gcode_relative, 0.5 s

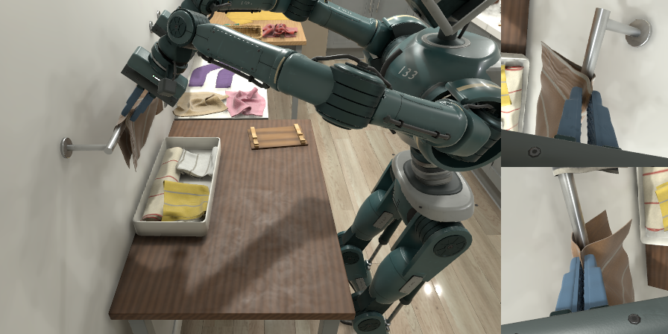R 701 -63 454, 65 0 -76, -76 0 -65, 3. L 704 177 453, 64 1 -76, 76 0 64, 8. Base. Camera 459 842 819, 1 -80 -61, -100 0 -2

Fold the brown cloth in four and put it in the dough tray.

T1 G91 G1 X-52.4 Y-2.0 Z38.3 A0.3 B1.4 C0.1 S4.5
T2 G91 G1 X-51.8 Y-0.5 Z39.5 A-0.2 B0.9 C0.0 S4.8
